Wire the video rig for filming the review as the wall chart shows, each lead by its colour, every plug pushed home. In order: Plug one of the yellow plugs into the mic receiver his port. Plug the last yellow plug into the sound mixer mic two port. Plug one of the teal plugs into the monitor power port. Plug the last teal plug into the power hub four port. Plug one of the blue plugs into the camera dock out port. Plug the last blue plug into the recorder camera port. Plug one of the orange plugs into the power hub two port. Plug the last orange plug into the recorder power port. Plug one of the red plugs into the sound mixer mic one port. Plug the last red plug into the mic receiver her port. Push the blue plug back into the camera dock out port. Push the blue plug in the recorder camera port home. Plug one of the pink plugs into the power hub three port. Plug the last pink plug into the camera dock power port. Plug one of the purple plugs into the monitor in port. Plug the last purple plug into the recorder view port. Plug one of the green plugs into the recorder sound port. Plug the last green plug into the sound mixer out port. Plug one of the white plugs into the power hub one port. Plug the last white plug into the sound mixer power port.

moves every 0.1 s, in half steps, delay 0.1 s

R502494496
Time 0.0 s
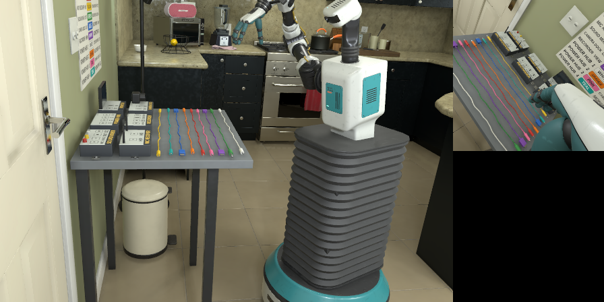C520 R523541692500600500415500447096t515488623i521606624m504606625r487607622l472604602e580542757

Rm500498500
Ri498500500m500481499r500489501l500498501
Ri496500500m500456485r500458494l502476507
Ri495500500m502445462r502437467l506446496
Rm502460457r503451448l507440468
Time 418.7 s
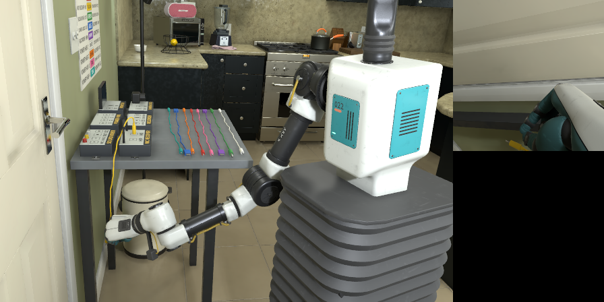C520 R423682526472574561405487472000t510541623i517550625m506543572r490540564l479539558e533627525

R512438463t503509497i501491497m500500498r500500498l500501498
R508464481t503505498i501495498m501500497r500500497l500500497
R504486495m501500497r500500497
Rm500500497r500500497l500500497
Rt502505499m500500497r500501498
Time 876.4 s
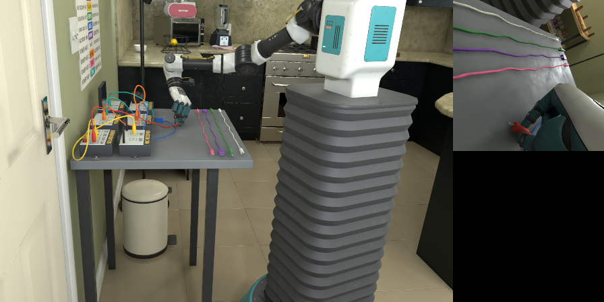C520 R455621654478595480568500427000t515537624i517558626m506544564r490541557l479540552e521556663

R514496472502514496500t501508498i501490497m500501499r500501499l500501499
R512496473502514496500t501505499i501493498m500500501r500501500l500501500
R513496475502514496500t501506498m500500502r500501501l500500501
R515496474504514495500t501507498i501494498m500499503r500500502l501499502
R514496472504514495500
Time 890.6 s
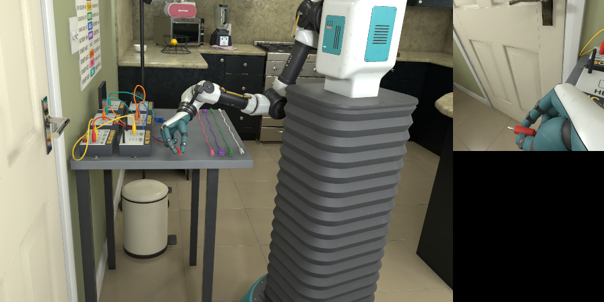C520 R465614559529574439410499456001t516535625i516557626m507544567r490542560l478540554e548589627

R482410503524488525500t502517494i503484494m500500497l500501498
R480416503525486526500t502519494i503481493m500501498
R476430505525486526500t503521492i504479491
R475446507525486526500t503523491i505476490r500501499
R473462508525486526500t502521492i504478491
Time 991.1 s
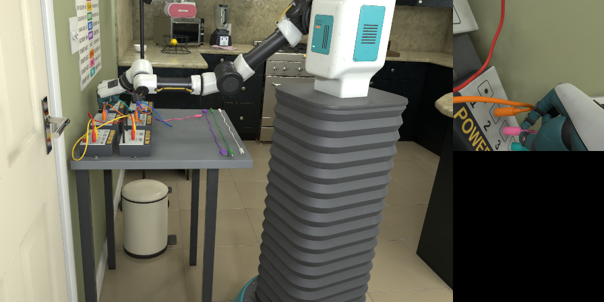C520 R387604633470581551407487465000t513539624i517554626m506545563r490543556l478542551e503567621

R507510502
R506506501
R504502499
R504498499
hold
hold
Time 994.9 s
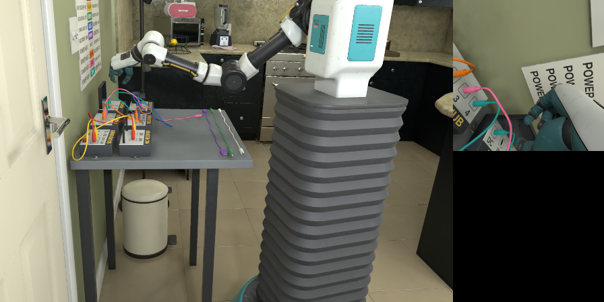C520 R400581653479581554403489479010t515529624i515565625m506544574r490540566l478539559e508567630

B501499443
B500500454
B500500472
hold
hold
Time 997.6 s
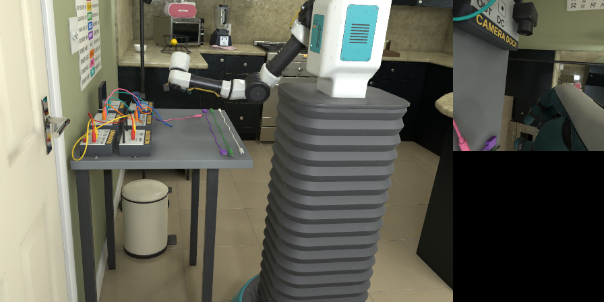C520 R460596688551566555427500568010t515529624i515565625m506544574r490540566l478539559e531578639

R550564507507524492500
R528574501504514495500
R512568499
R503552498500502500500
R502526499
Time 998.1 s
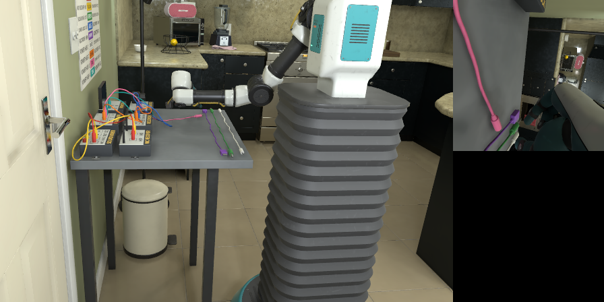C520 R471612689564561547440500580010t515529624i515565625m506544574r490540566l478539559e534580638

R502508499
hold
hold
hold
R500506497
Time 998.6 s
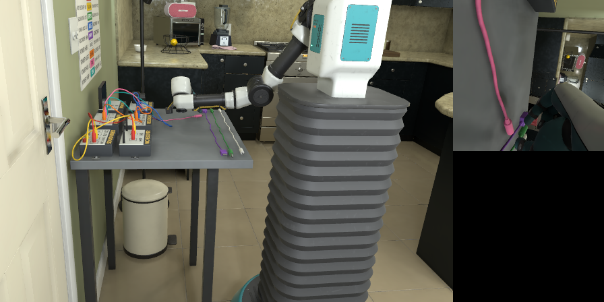C520 R471616689563561547441500580010t515529624i515565625m506544574r490540566l478539559e534580637

R496516495
R496520495
R498516497
R500512497
R500508497
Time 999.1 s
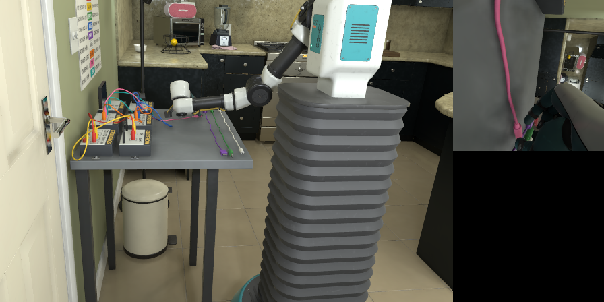C520 R470620689564561547441500580010t515529624i515565625m506544574r490540566l478539559e533580636

R503506498
R503504498
R503502498
hold
hold
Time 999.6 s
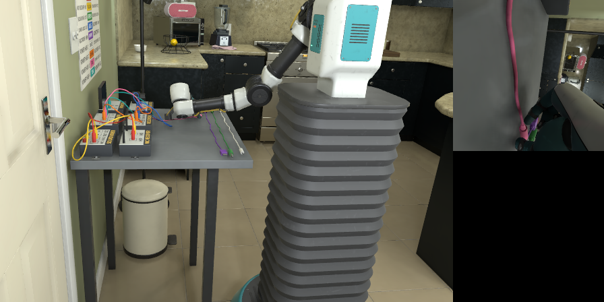C520 R470622689563561547440500580010t514529624i515565625m506544574r490540566l478539559e532580636

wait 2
R502498499
hold
Rt501500500
hold
Rt502500500
hold
Rt501505500i500496500
hold
Rt501505500i501495500
Rt501505500i501494500
Rt501505500i501494500
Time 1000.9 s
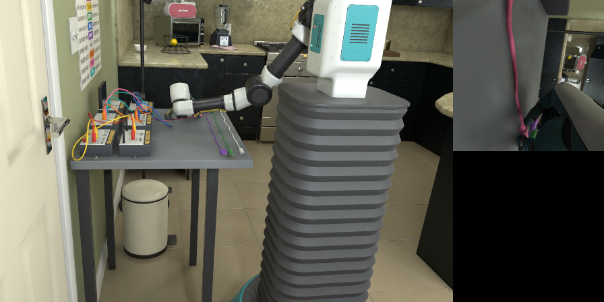C520 R470622689563561547440500580005t515533624i515562626m506544574r490540566l478539559e532580636

Rt500505500i501493500
R503500498t500501499i500496499
Rt501506498i502492497m500500499r500500499
Rt501511496i502488495m500500497r500500497l501500497
Rt502513496i503485495
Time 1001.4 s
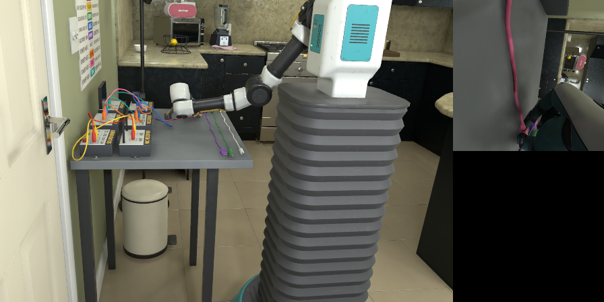C520 R470622689563561547440499580001t515536624i516559626m506544574r490540566l478539559e532580636

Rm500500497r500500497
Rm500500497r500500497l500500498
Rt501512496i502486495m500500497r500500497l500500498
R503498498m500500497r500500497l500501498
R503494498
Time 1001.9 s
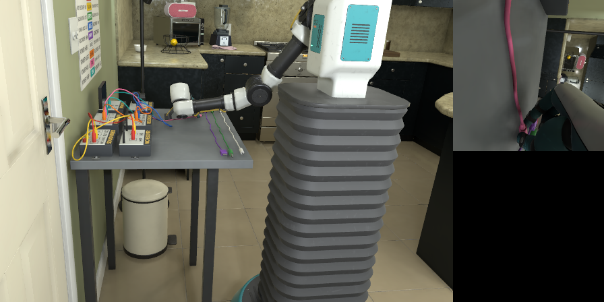C520 R470622689563561547440499580000t515537624i516559626m507544569r490540561l479540555e532580636

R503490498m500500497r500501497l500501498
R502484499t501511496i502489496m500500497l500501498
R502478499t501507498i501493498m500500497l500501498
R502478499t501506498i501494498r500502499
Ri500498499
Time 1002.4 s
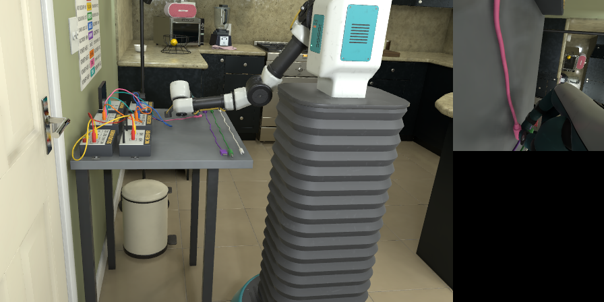C520 R470619689563562547440500580000t515541623i517553624m507544564r490541557l478541552e533580636

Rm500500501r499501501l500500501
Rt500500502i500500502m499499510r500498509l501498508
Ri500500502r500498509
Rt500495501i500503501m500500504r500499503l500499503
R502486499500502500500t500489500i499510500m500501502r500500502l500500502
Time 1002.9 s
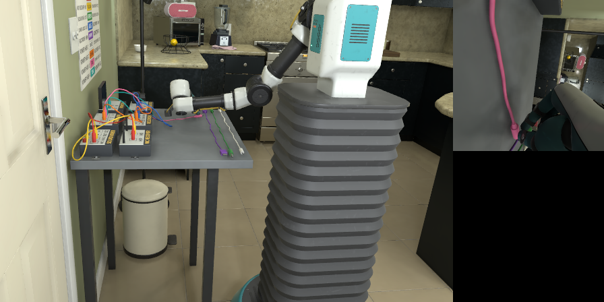C520 R470619689563561547440500580000t515540625i516554626m506543573r490540565l479539559e533580636

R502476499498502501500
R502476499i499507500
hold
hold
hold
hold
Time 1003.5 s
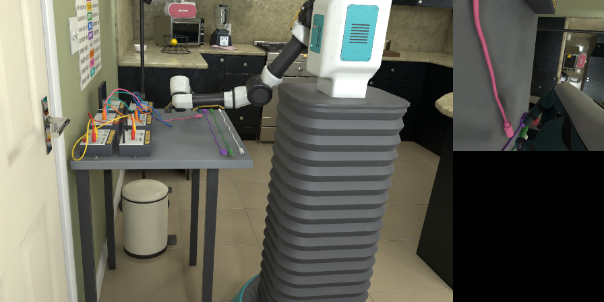C520 R470616689564562546441500581010t515529625i515564626m506544574r490540566l479539560e533580637

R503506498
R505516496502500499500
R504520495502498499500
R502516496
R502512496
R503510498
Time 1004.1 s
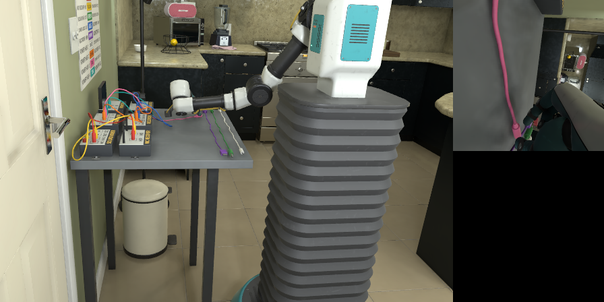C520 R470619688564561547441500580010t515529625i515564626m506544574r490540566l479539560e533580636

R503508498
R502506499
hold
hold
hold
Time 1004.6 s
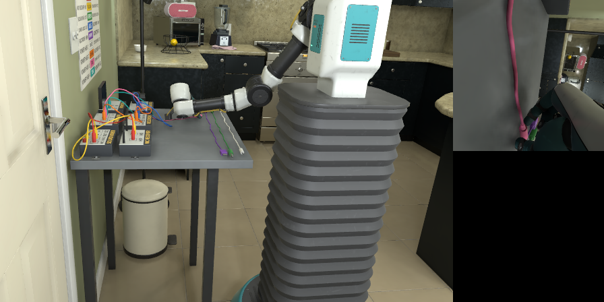C520 R470622688564561547441500580010t515529625i515563626m506544574r490540566l479539560e533580635

Rt500506500i500494500
hold
Rt500506500i501493500
Rt500506500i501491499
Rt500501500
Rt501505498i502491497m500500499r500500499l500500499
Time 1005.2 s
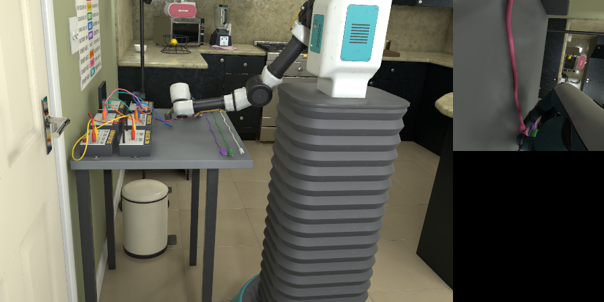C520 R470622688563561547440500580002t515535625i515560627m506544574r490540566l479539560e533580635

Rt501510496i502488495m500500497r500500497l500500497
Rt502515494i503485494
Rm500500497r500500497l501500497
Rt502514496m500500497r500500497l501501498
Rm500500497r500500497l501501498
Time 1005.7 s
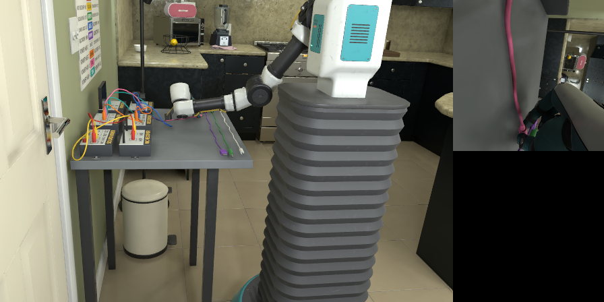C520 R470622688563561547440500580000t515536624i516558626m506544571r490540563l479540556e533580635

R503498498m500500497r500500497l500500498
R503494498
R503490498m500500497r500501497l500500498
R502484499t501511496i501487495m500500497l500501498
R502478499t501507498i501491497m500500497l500501498
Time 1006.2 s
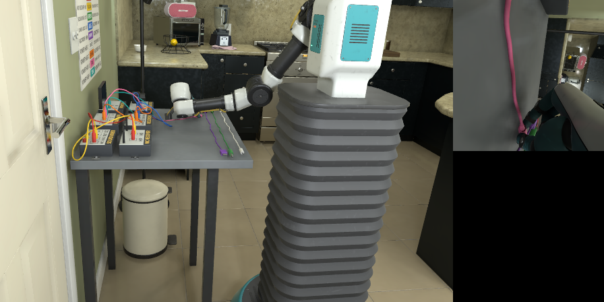C520 R470621688563561547440500580000t515536624i517558626m506544567r490540559l479540554e533580636

R502480499t501506498i501493498r499501499l500501499
R503486498t501507498r499502500
Rm500500501l500500501
Rr500500501
hold
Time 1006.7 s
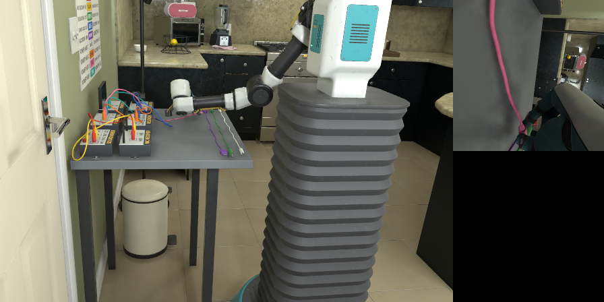C520 R470618688563561547440500580001t515535624i516558626m506544565r490542558l478541553e533580636

R500496500t501508498i501491498
R497490502496500505500t501509497i501491497
R492484506492498509500m500500499r500501499l500500499
R492480509488498511500i501491497
R492480509488498511500
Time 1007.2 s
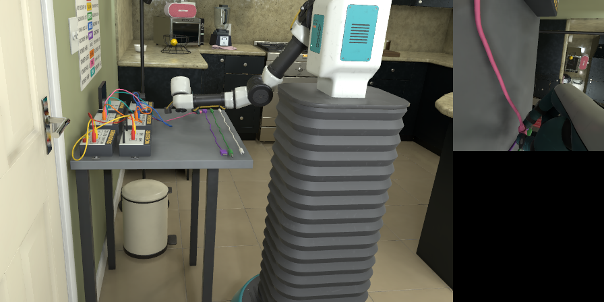C520 R469617689561565545440501580001t515535624i516557626m506544565r490542558l478541552e533580637

R490480507488498511500
R488478507487496512500
R489478508488496514500
R489480508488496514500
R486482508485496514500
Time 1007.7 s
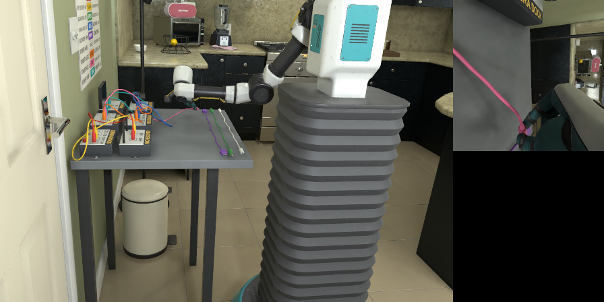C520 R466613691552576539438503578001t515535624i516558626m506544565r490542557l478541552e535579643

R483484508484496515500
R483486508484496515500
R484486509484496515500
R484486509483496518500
R483486508483496518500
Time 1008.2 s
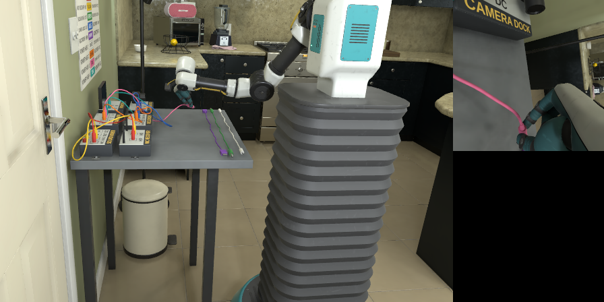C520 R461611693541586529434506575001t515535624i516558626m506544565r490542557l478541552e536578649

R482488509483496518500
R482488509482496516500
R483488510482496516500
R484486509484498515500
R483488508485496516500
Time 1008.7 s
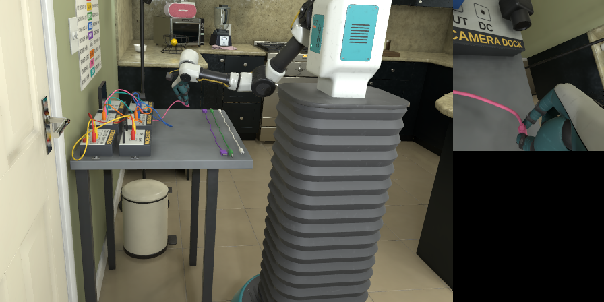C520 R456609696528595517431507572001t515535624i516558626m506544565r490542557l478541552e538575657

R483488508483496518500
R483488510483496518500
R483488510482496516500
R483490508482496516500
R483488508482496516500
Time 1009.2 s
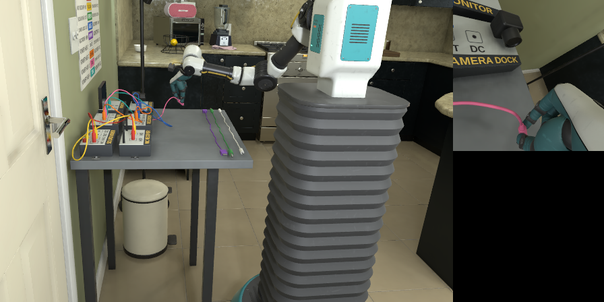C520 R450608698514599504428508569001t515535624i516558626m506544565r490542557l478541552e541571665

R483488508483496518500
R482488506483496518500
R484490502485496516500m500500499r500500499
R483488500484496515500
R483490500482496516500
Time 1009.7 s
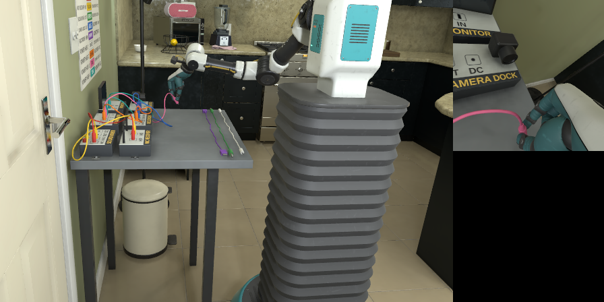C520 R445606699499599488424507565001t515535624i516558626m506545564r490542557l478541552e544565673

R483490500482496516500
R484492499483498518500
R483490498483496518500
R482490496483496518500
R482490496484496515500
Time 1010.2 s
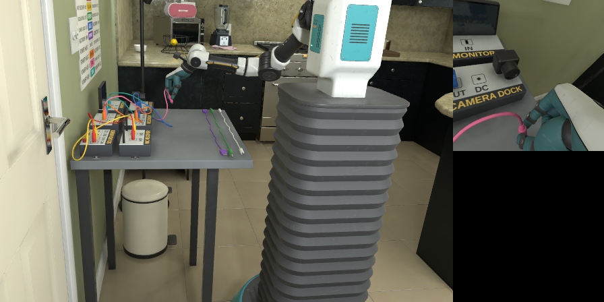C520 R440604698487596475421506561001t515535624i516558626m506545564r490542557l478541552e545562677

R482492496484496515500
R482490499483496518500
R482490499483496518500
R483490498482496516500
R482490496484496515500
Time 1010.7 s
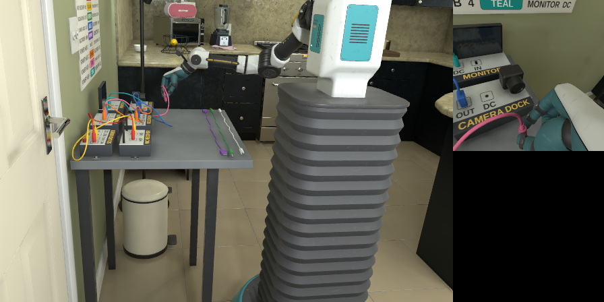C520 R435603698476589461419503558001t515535624i516558626m506545564r490542557l478541552e545560679

R485492496485498516500
R488494497485498514500
R490494497488498511500
R493492498493498508500
hold
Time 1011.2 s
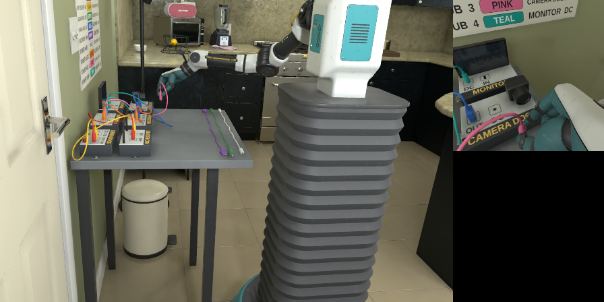C520 R430602697467580450417501556001t515535624i516558626m506545564r490542557l478541552e543559679

hold
hold
R485494486
R466490475501500502500
R452490466502500503500
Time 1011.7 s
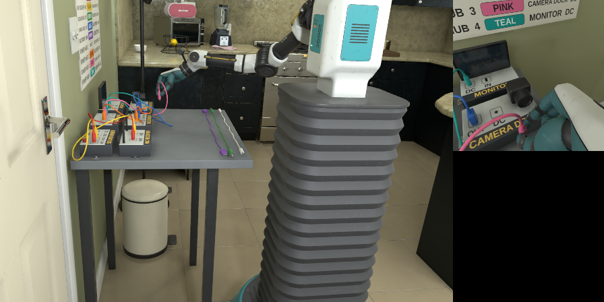C520 R428601696467579449417500555001t515535624i516558626m506545564r490542557l478541552e542559679

R453492468502500503500
R455494471502500503500
R458498474502500503500
R460502477502500503500
R464506479502500503500
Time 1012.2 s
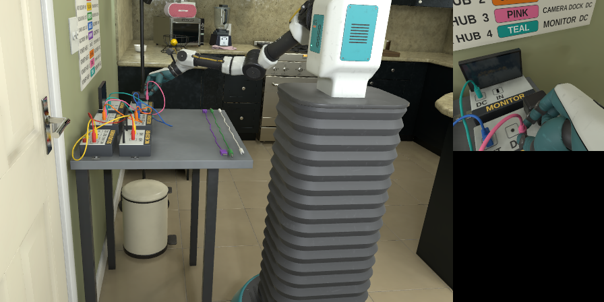C520 R416601689465579450417498555001t515535624i516558626m506545564r490542557l478541552e530560668

R468508481502500503500
R474508485
R484504489
R495498494501500502500
hold
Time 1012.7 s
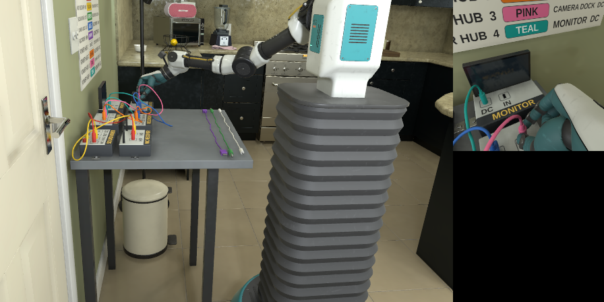C520 R409603686464579451416496555001t515535624i516558626m506545564r490542557l478541552e520557661

hold
hold
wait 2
R505494496
R506492495
hold
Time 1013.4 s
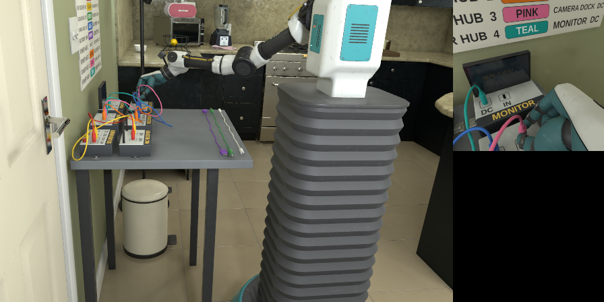C520 R409603686463579451416495555001t515535624i516558626m506545564r490542557l478541552e520557661

hold
hold
R503498498
R503498498500502500500t502510497i502489496l501501499
R503500498499502498500
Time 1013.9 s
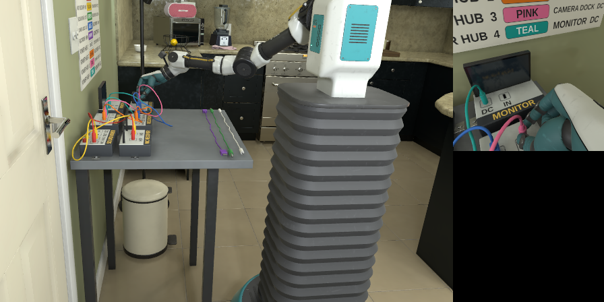C520 R409603686463579451416495555001t515535624i516558626m506545564r490542557l478541552e520558661

R503498498500502497500
R503498498
R503498498500502500500
hold
hold
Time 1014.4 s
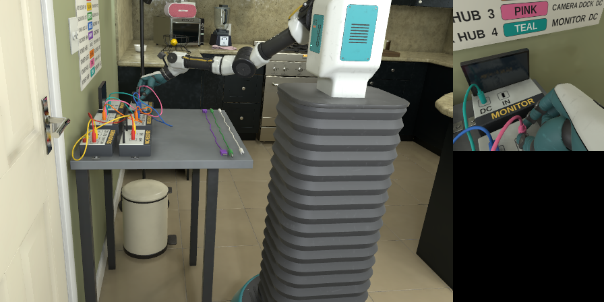C520 R409604686463580452417496556001t515535624i516557626m506545564r490542556l479542551e520558660

hold
R505498496500500497500
R505500496500502497500
R503500498
R503502498
R505504496t502511497m500501499r500501499
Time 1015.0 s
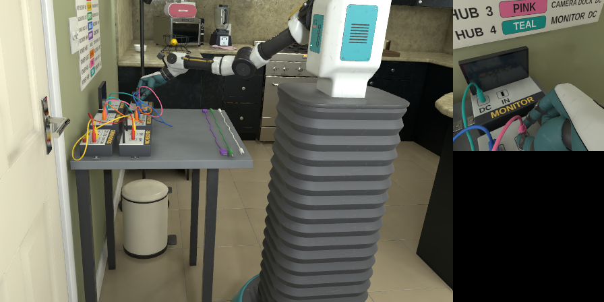C520 R409605686464580452418497557001t515535624i516557626m506544564r490542556l479542551e520558660

R506506498t502513496i502487496
R508508497499500498500t502515495i502485495
R508512497t503517494i503483493
R508514497t503519493i504481492
R508518497t503521492i504479491
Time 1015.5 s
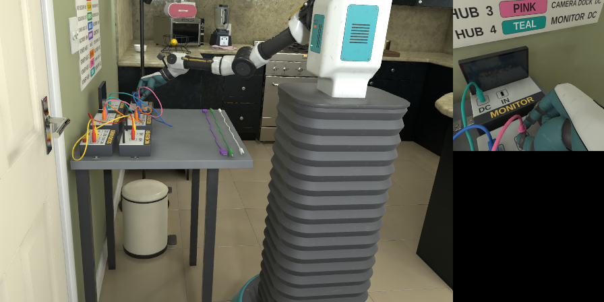C520 R409605686464580453418497557000t516536624i516557626m506545563r490543556l478542551e519557659

hold
hold
R508514497i503480492
R505512496
R505510496
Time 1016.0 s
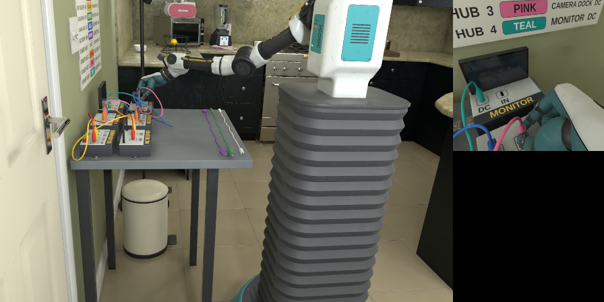C520 R409605686463580453418496557000t515536624i516557626m506545563r490543555l478542551e519557659

hold
hold
R506506498
R506502498
R504498499
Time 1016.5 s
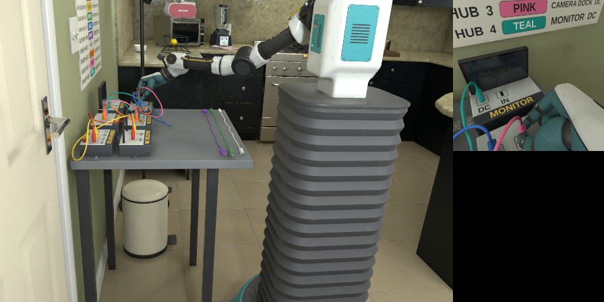C520 R409605686464580453418497557000t515536624i516557626m506545562r490543555l478542551e519557659

R503494498
R505494496
R506494495
Rt504514495i502485494
hold
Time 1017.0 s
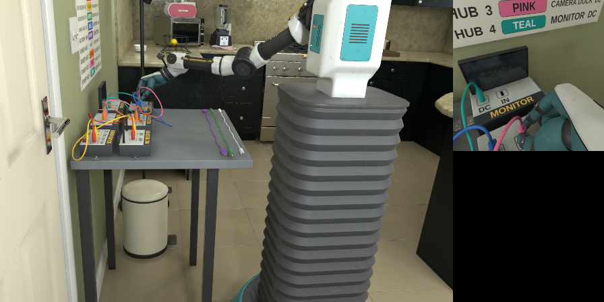C520 R410605686464580452418498557000t515536624i516557626m506545563r490543556l478542551e520558660

hold
Rt502515495
Rt501510497i502491497
hold
R503496498
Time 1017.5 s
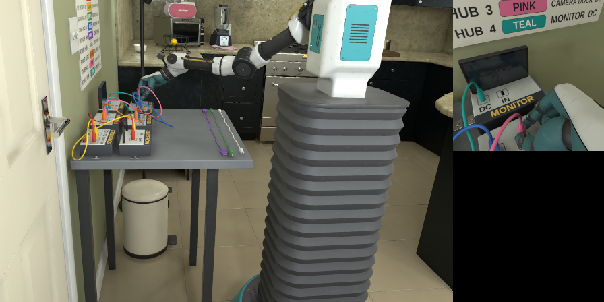C520 R410605686464580452418498557001t517536624i516557626m506545563r490543556l478542551e520558660

R503498498i501490497
hold
R503500498t501512496i502488496
R505504496t501514496i503486495
R505506496t501516495i503484494
